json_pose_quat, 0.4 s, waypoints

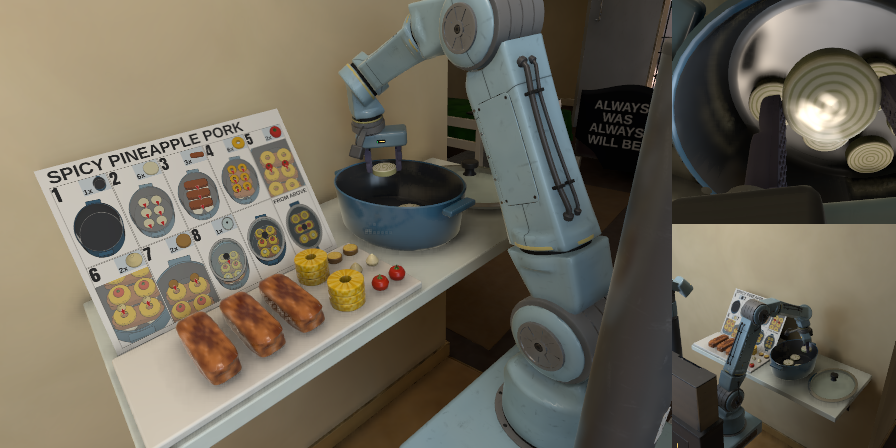R 551 -97 109, 12 -12 -99, -70 -72 1, 52. Camera -124 479 432, 73 -50 -46, -61 -79 -11
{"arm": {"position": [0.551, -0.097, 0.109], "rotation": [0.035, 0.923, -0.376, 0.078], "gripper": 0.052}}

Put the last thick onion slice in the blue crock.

{"arm": {"position": [0.551, -0.097, 0.039], "rotation": [0.035, 0.923, -0.376, 0.079], "gripper": 0.049}}
